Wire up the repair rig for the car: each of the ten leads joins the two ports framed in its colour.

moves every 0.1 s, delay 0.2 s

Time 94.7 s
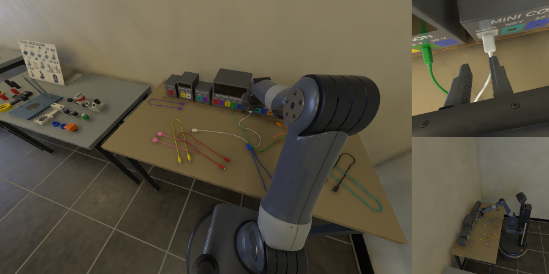C552 R555627395506587548599500487026e548538292

R461498490500470501500
R461500490500470501500
R462500489500470500500
R462499489501469500500
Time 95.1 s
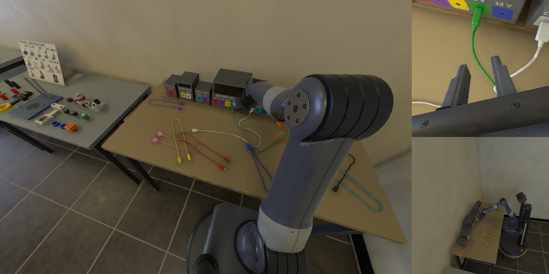C552 R536627390482587545593500537031e546537289

R462499489500470501500
R462499488500470501500
R462500488500470501500
R463500487500469500500
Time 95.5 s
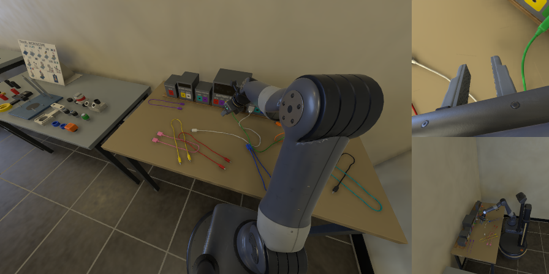C552 R521627386465587535571500570031e544537291

R464500487500470500500
R463500487500470501500
R464502488500470501500
R465505487500470501500
